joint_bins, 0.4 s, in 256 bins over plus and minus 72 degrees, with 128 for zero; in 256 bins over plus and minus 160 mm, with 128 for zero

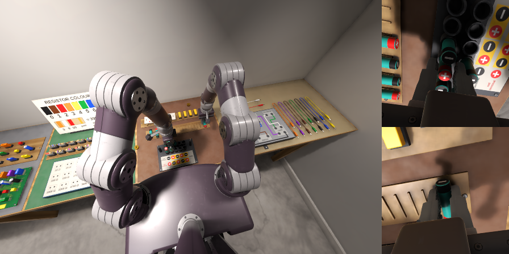R joints 3 42 15 98 0 25 -4, 464 -209 22, -1 0 -100, 1 -100 0, 17. L joints -29 29 11 123 0 17 -60, 338 35 67, 0 0 -100, -100 -1 0, 25. Torso joints 730. Base. Camera 10 -16 741, 51 -11 -85, -22 -98 0

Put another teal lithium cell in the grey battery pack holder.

128 124 127 130 132 130 126 36 129 123 126 130 130 132 125 68 128 128 128 128
